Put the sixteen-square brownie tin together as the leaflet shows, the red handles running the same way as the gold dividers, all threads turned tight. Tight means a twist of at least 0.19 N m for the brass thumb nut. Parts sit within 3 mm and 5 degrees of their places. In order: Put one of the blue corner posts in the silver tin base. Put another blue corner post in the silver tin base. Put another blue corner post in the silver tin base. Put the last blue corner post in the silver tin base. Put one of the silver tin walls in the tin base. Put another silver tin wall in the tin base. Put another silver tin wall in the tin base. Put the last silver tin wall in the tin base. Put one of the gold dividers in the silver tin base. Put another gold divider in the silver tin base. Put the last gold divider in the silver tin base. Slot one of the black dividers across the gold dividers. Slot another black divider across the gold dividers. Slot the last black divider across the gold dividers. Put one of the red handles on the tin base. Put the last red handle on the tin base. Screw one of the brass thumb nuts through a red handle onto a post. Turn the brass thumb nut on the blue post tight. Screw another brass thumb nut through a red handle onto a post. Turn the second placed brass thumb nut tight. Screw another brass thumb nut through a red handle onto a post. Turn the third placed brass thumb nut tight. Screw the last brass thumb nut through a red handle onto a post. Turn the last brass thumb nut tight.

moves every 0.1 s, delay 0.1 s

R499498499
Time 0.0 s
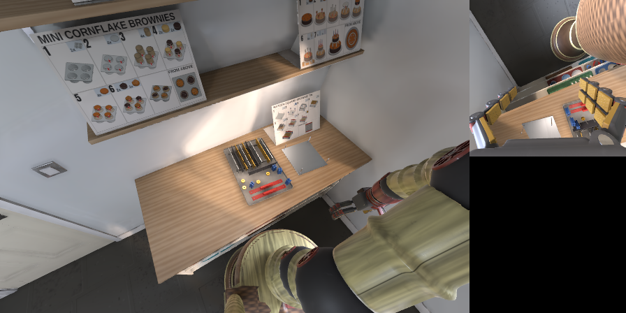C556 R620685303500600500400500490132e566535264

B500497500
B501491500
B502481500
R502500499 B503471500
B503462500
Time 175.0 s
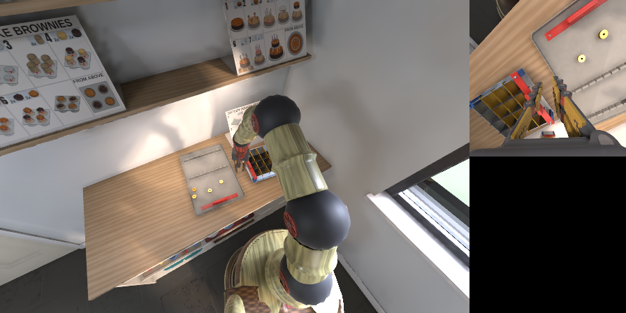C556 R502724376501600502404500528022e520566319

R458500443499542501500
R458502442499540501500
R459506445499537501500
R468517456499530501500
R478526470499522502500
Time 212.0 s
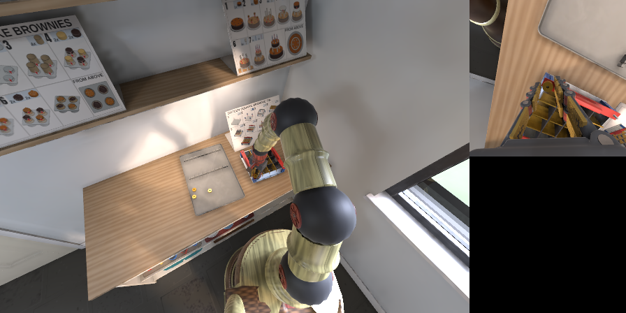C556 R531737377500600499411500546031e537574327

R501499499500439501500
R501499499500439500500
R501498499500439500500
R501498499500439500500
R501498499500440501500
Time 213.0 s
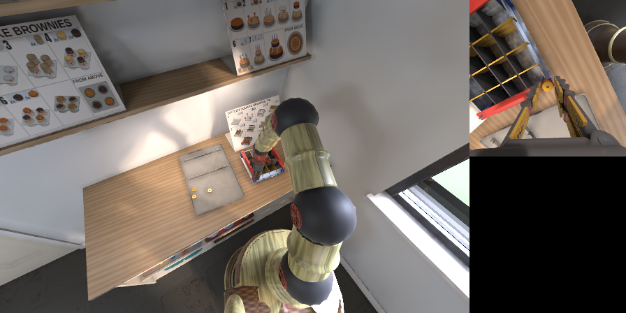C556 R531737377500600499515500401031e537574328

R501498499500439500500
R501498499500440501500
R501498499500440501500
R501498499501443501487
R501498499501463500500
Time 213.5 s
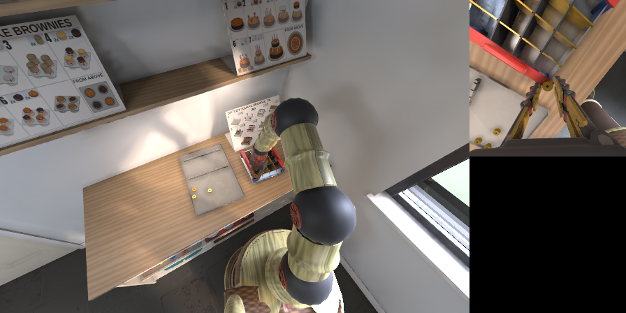C556 R531737376500600499594500467031e537574327

R501498499500486500500
hold
hold
hold
hold
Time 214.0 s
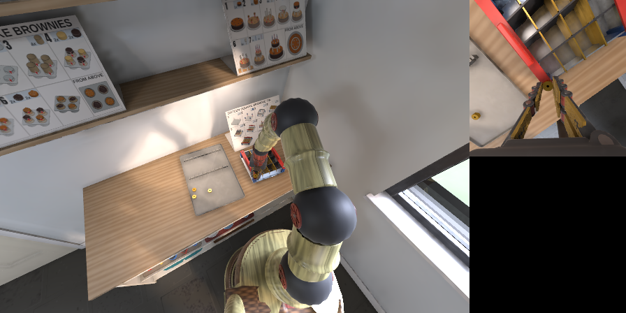C556 R531737377500600499598500478023e537574327

R501499500500500500493
R501499500500500500504
hold
hold
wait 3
R501499499501524500500
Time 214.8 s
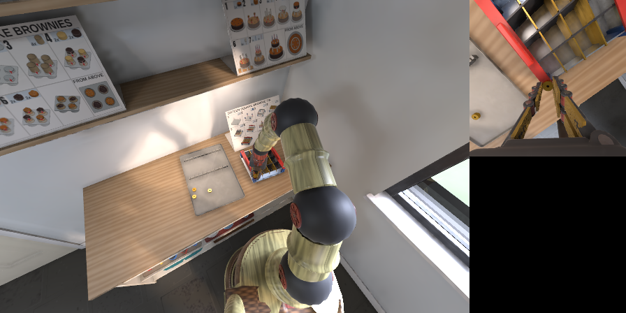C556 R531737377500600499598500478023e537574328

R501499499501549500500
R501499499500560500500
R501499499500560500500
R501499499500561500500
R501499499500561500500
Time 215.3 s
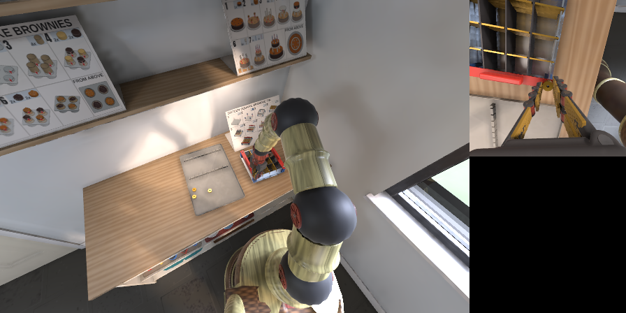C556 R531737377500600500536500407023e537574327

R501499499499561500500
R501499498499561500500
R501499498500561500500
R501499498500561499500
R501499498500561500500
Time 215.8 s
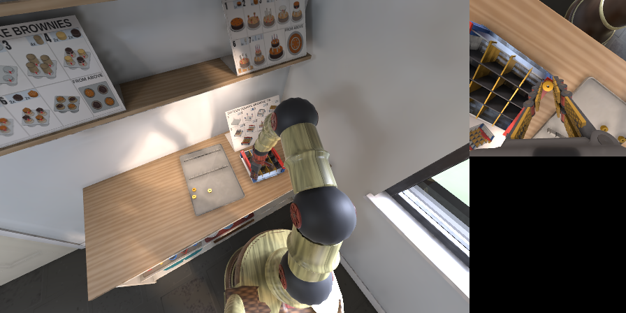C556 R531737377500600500433500426023e537574327

R501499498500561500500
R501499498500561500500
R500499498499560500500
R500499498499560500500
R500499498500561500500
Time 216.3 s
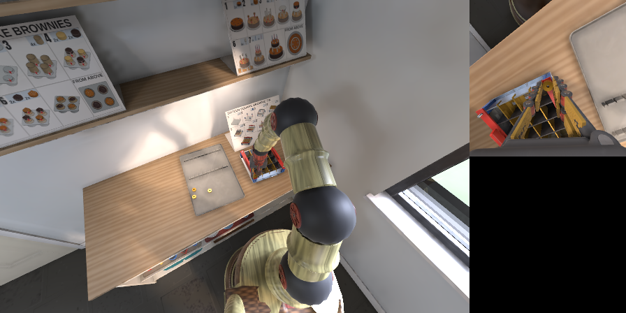C556 R531737377500600499403500525023e536574328

R500499498500561500500
R500499498500561500500
R500499498500561500500
R499499498500561500500
R499499498500561500500
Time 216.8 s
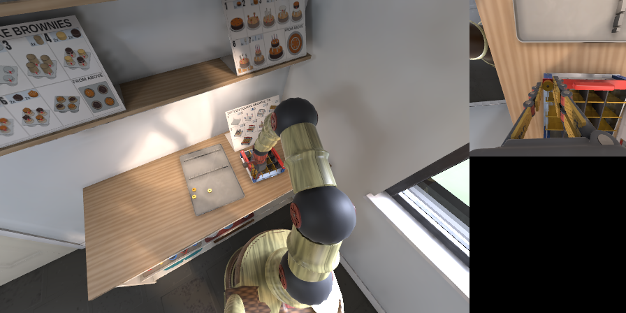C556 R531737377500600500479501598023e537574328

R499499499500561500500
R500499499500561500500
R500499499500561500500
R500499499500561500500
R500499499500556500510
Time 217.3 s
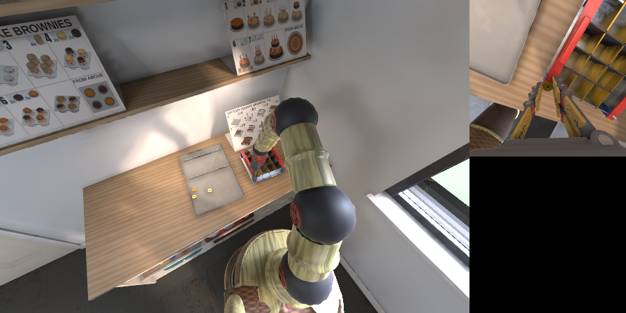C556 R531737377500600499578500563023e537574328

R500499499500536500508
R500499499500514500500
hold
R501499499500500500500
R501498500
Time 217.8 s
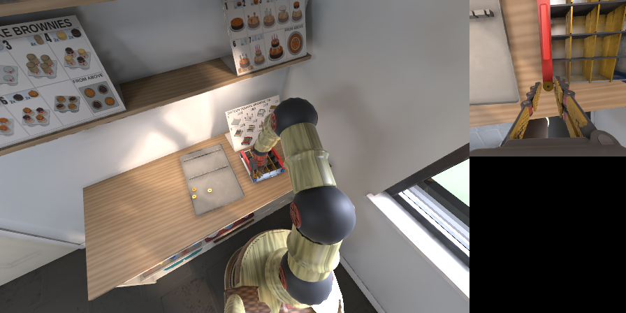C556 R531737376500600499594500535031e537574328

R501498500500496500500
R501498499500475500500
R501498499500453501500
R501498499500442501500
R501498500500440500500
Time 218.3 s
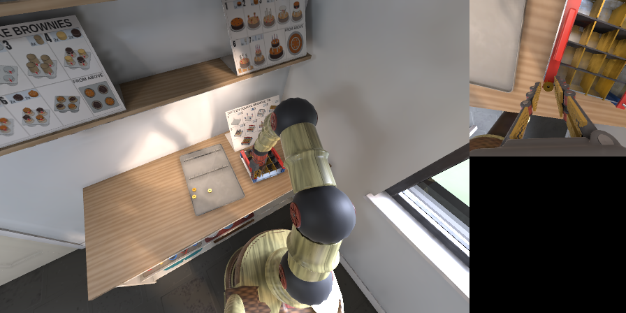C556 R531737377500600499561501579031e537574328

R501498499500439500500
R501498499500439501500
R501499499500439501500
R501499499500439501500
R501499499500440501500
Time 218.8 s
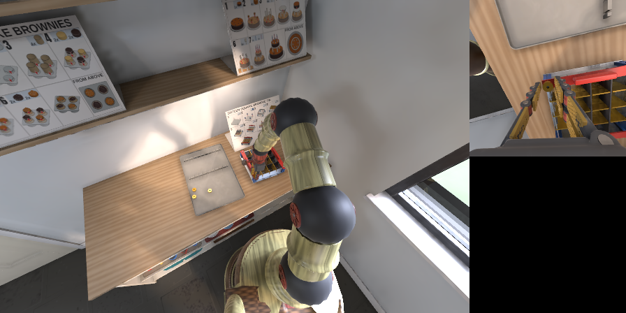C556 R531737377500600499457501590031e537574328

R501498499500440500500
R501498499501439500500
R501498499500439501500
R502499499500439501500
R501499499500439500500
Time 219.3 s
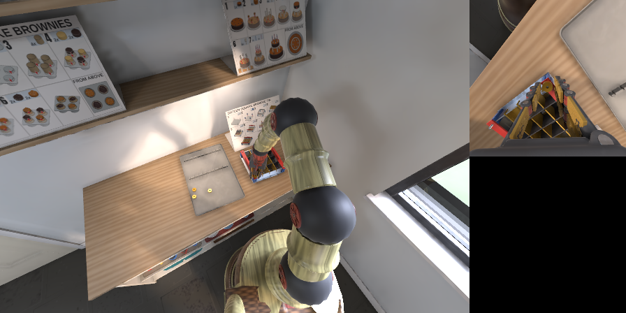C556 R531737377500600500400500503031e537574328

R501498499500439500500
R501498499500440500500
R501499499500440501500
R501499499500439501500
R501498499500439501500
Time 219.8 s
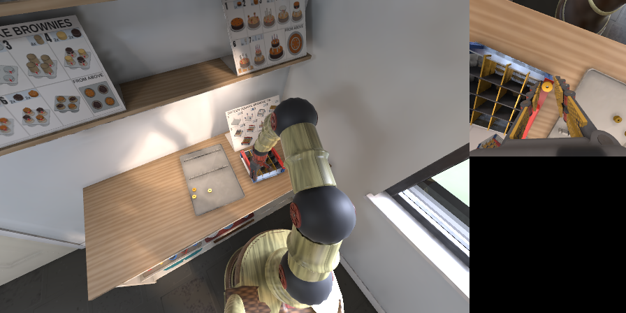C556 R531737377500600499451499413031e537574328

R501498499501439500500
R501498499501439500500
R501498499500439500500
R501499499500440501500
R501499499500440501500
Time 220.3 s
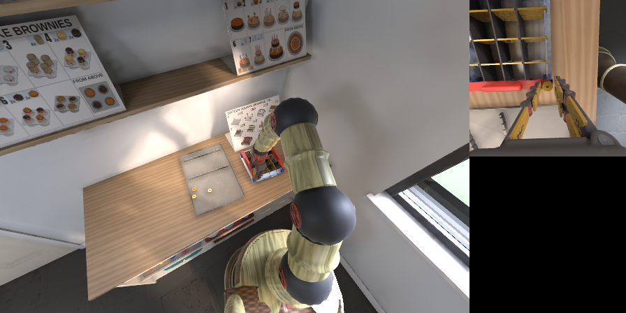C556 R531737377500600499556500417031e537574328

R501499499500439501500
R501498499500443500487
R501498499500464500500
R500498500501486500500
hold
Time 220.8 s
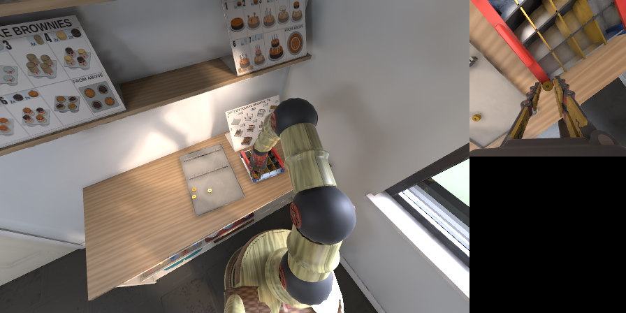C556 R531737377500600499598500478025e537574328

hold
hold
hold
R501499499500500500493
R501499499500500500504
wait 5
R501499499500524500500
R501499499500549500500
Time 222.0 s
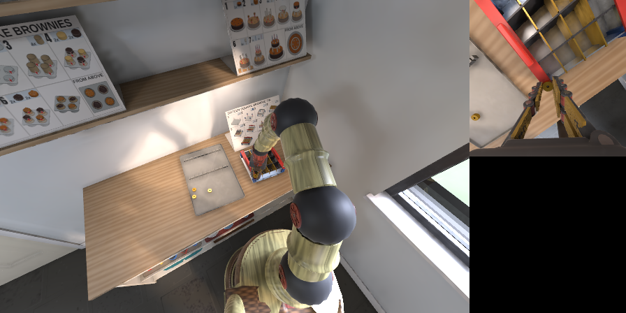C556 R531737377500600500597500476023e537574328

R501499499500560500500
R501499499500560500500
R501499498500561500500
R501499498500561500500
R501499498500561500500
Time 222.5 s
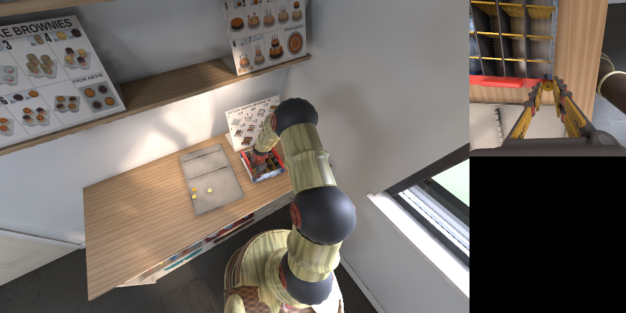C556 R531737377500600500525500403023e537574328

R501499498499561500500
R501499498499561500500
R501499498500561500500
R501499498500561500500
R501499498499561500500
